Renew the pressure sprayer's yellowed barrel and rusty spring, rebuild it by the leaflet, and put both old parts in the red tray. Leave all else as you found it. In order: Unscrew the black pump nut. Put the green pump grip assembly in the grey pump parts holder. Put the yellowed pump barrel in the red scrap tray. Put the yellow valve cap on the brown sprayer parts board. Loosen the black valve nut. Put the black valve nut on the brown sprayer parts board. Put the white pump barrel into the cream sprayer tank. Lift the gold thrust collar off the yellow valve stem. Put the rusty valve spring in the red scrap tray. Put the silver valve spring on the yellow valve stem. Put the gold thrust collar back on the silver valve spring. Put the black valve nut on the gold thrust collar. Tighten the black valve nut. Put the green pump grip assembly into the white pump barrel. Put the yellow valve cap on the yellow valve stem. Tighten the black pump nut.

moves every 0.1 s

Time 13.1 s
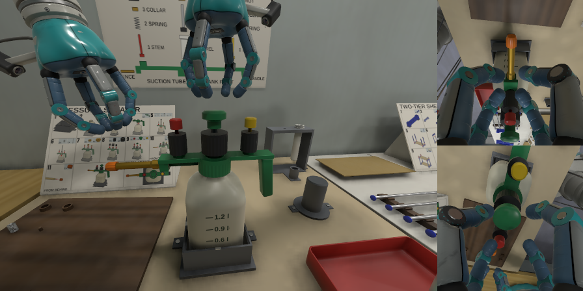C519 R503497311500600500459500409051t500467623i532500623m500532623r468500623e572441333 L463510307526597502424519563031t500524623i521500622m500479622r479500622e427434241 E462520

L500499499
hold
hold
R501498499 L501498499
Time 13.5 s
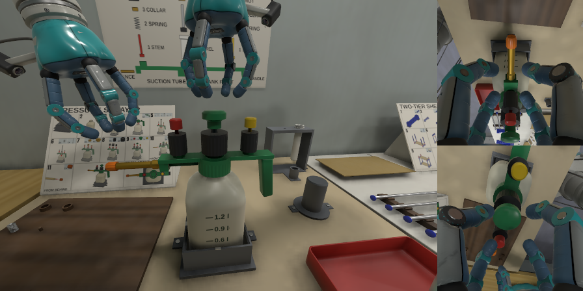C519 R503497311499600500459500409051t500467623i532500623m500532623r468500623e573441333 L463510307526597502424518563040t500527623i526500623m500474623r474500623e427434241 E462520

L501497498
hold
R500498499
hold
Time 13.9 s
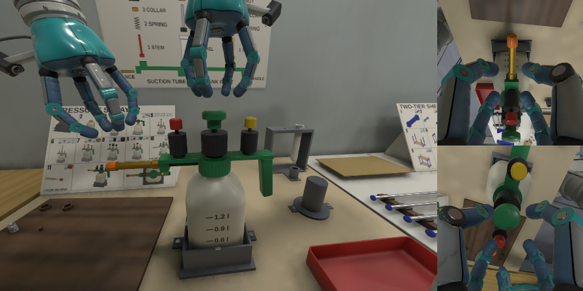C519 R503496311499600500459500409051t500467623i532500623m500532623r468500623e573441333 L463510307526597502424518563040t500527623i526500623m500474623r474500623e427434241 E462520

hold
R500500499500507500500e499496498 L505507501
R499501500500516500500 L510515502
R499502500500526499500 L513519502
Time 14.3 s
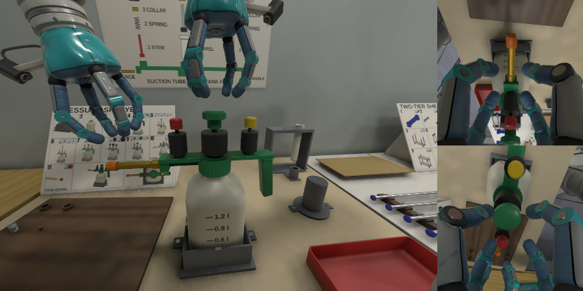C519 R502497311499600500449500414051t500467623i532500623m500532623r468500623e572439332 L465513307525597502424518563040t500527623i526500623m500474623r474500623e428436242 E462520

R499503500500532499500 L511519502500501500500
R499506499500527500500 L507521500
R499510499501517500500 L503522499
R500515499500508500500 L501521499
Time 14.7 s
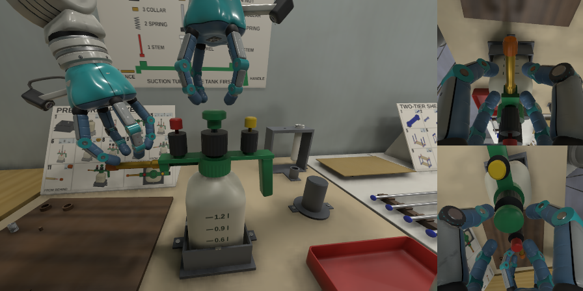C519 R502500312500600500421500439051t500467623i532500623m500532623r468500623e571439332 L468522308526597502425519564040t500527623i526500623m500474623r474500623e429441245 E462520

R500518499500503500500 L500517499
R501519499 L500509499
R501519499
R501517499
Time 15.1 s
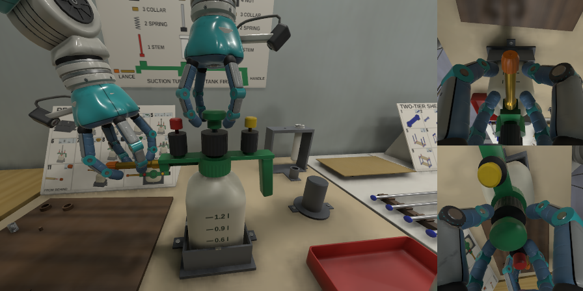C519 R502508312500600500419500441051t500467623i532500623m500532623r468500623e570443334 L468527308526597502425519564040t500527623i526500623m500474623r474500623e429444246 E462520

R501514499
R501508499
R500502499
R500499499
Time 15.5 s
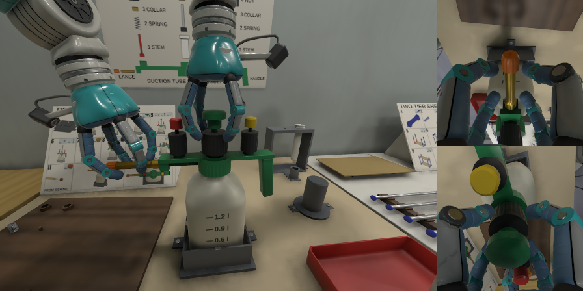C519 R502513311500600500419500441051t500467623i532500623m500532623r468500623e569445335 L468527308526597502425519564040t500527623i526500623m500474623r474500623e429444246 E462520

hold
Rt500503500i496500500m500496500r504500500 Lt500496500i496500500m500504500r504500500
Rt500504500 Lt500495500i495500500m500505500r505500500
Rt500504500i495500500m500495500r505500500 Lt500495500i495500500m500505500r505500500
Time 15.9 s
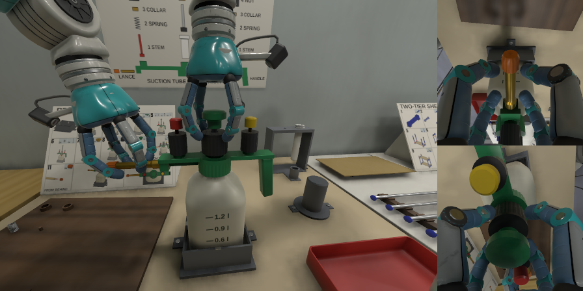C519 R501513312500600500419500441047t500470623i530500623m500530623r469500623e569445335 L468527308526597502425519564034t500524623i524500623m500476623r476500623e429444246 E462520

Rt500504500i495500500m500496500r499500500 Lt500495500i495500500m500505500r505500500
Rt500499500i495500500m500496500 Lt500495500i495500500m500505500r505500500
Rt500499500i495500500m500501500 Lt500495500i495500500m500505500r505500500
Rt500504499i496500498m500495498r507500498 Lt500495500i495500500m500506500r506500500
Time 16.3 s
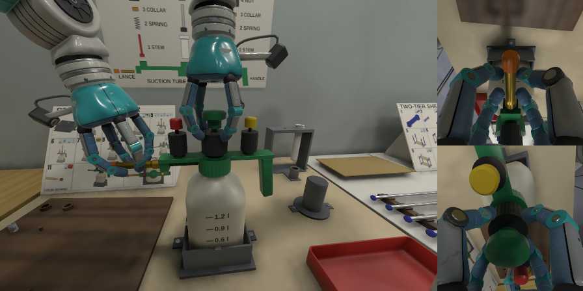C519 R502513311500600500419500441044t500470623i526500623m500528623r468500623e569445335 L468527308526597502425518564022t500518623i518500623m500482623r482500623e429444246 E462520

Rt500511497i487500495m500486495r516500495 Lt500495500i494500500m500506500r506500500
Rt500516494i479500490m500478491r524500491 Lt500495500i494500500m500506500r501500500
Rt500516493i478500489m500477490r524500490 Lt500500499i496500499m500501499r500500499
Lt500494496i491500495m500510494r511500494
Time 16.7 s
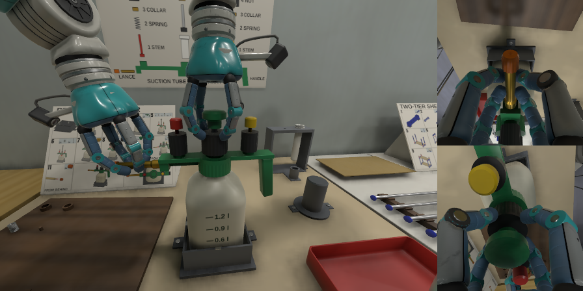C519 R502513311500600500420500441039t500473623i524500622m500525622r470500623e569445335 L468527308526597502425518564016t500515624i514500624m500485625r483500624e429444246 E462520

Ri480500490m500479490 Lt500488493i484500490m500518489r521500489
Rm500479491 Lt500483491i479500486m500523486r526500485
Lr524500486
Lt500486492
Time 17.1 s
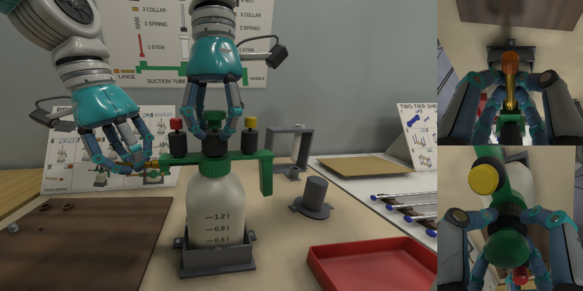C519 R502513311500600500420500441039t500473623i524500622m500525622r470500623e569445335 L468527308526597502425519564012t500513622i512500622m500487622r486500623e429444246 E462520

Lt500486492
hold
hold
hold
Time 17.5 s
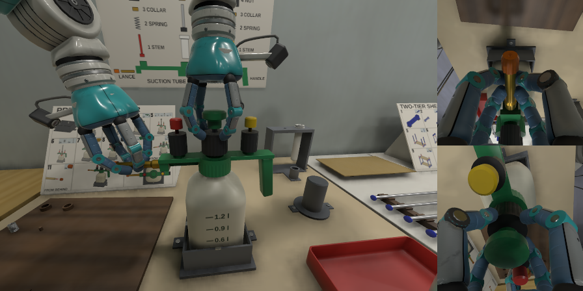C519 R502513311500600500420500441039t500473623i524500622m500525622r470500623e569445335 L468527308526597502425519564012t500513622i512500622m500487622r486500623e429444246 E462520

hold
L501496500
hold
hold
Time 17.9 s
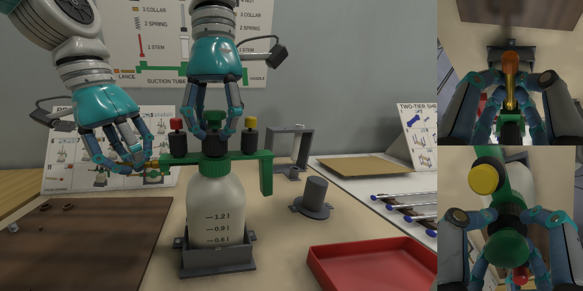C519 R502513311500600500420500441039t500473623i524500622m500525622r470500623e569445335 L468527308526597502425519564012t500513622i512500622m500487622r486500623e430444246 E462520

R501498500500496500500
R501498500500490500500
R501498500500482501500
R500498500500475501500e501500500
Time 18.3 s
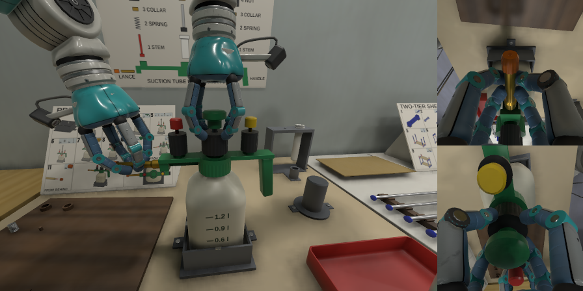C519 R502513311500600500429500430039t500473622i523500622m500525623r471500623e569445335 L468527308526597502425519564012t500513622i512500622m500487622r486500623e430444246 E462520

R500498500500468500500i481500492m500479490
R500498499500461500500
R500499499500454501500
R500499499500450501500i479500490r521500491 Lm499522487r522500487
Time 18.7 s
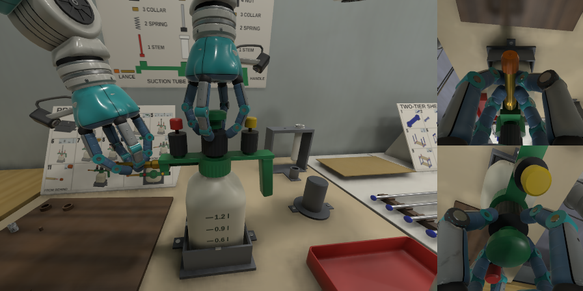C519 R502513312500600500475500403039t500473622i525500622m500525622r472500622e569447335 L468527308526597502425519564012t500513622i512500622m500487622r486500623e429444246 E462520

R500498498500448500500e500505502 Lm499521487
R500498498500448500500 Lm499521487
R500499498500449501500 Lm499521487
R500499498499449501500e500503501 Lm499521487
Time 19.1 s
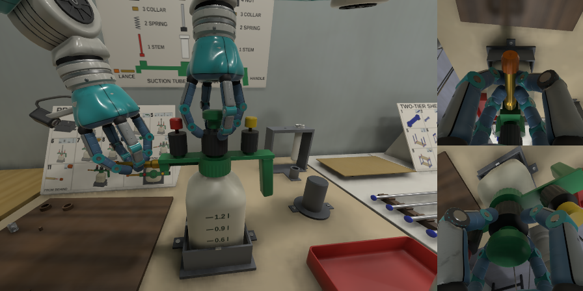C519 R502513312500600500549500413039t500473622i525500622m500525622r472500622e570449336 L468527308526597502425519564013t500513622i512500622m500487622r486500623e429444246 E462520

R500498497499448500500 Lm498521487
R499499497500448500500 Lm498521487
R500499497500448501500i479499491m501479490r520499492 Lm498521487
R500498496499449501500m502479490 Lm498521487
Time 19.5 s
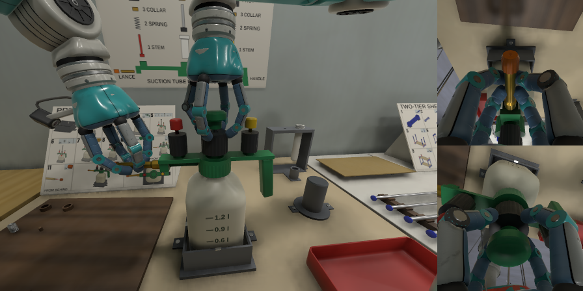C519 R502513312500600500596500471039t500473622i525500622m500525622r473500622e570451337 L468528308526597502425519564013t500513622i512500622m500487622r486500623e430444246 E462520

R500499496499449500500m502479490 Lm498521487
R500499496499449500500m502479490e499503501 Lm498521487
R501499496499449501500i478499490m502478490e500502500 Lm498521487
R501499496499449501500m502478490 Lm498521487
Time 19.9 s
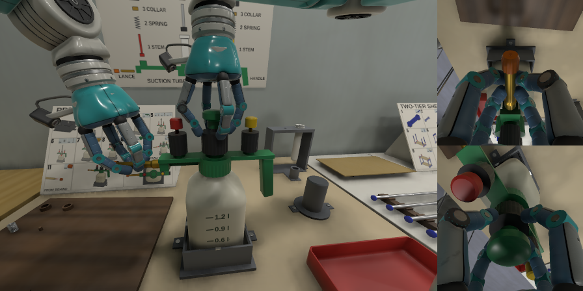C519 R501512312500600500590500544039t500473622i525500623m500525622r473500622e570453337 L468527308526597502425519564013t500513622i512500622m500487622r486500623e430444246 E462520

R501499496499448500500m502478490 Lm498521487
R501499496500448500500m503478490 Lm498521487
R502499496500449500500m503478490 Lm498521487
R502499496499449500500m503478490e498503500 Lm498521487
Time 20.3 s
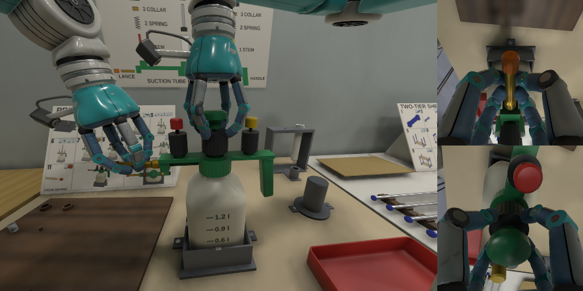C519 R501512312500600501536499593039t500473622i525500623m500525622r473500622e569455338 L468527308526597502425519564013t500513622i512500622m500487622r486500623e430444246 E462520

R502499496499448499500m503478490 Lm498521487
R502499497499448500500m503478490 Lt499485491m498521487
R502499497499449500500m503478490 Lm498521487
R503499497500452500500m504478490 Lm498521487
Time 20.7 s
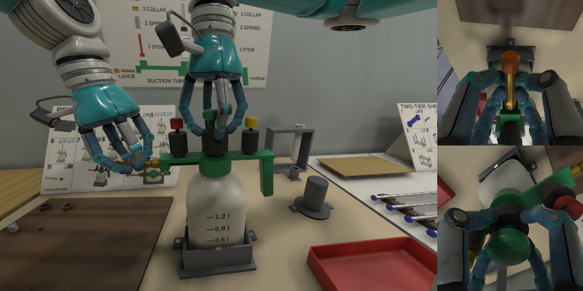C519 R501512312500600500470500595039t500473622i525500623m500525622r472500622e569457338 L469527308526597502425519564012t500513622i512500622m500487622r486500623e430444246 E462520

R503499497500470499500m504478490 Li480500487m498521487
R503499498500489499500m504478490 Lm498521487
Rm504478490 Lm498521487
Rm504478490 Lt499485491m497521487
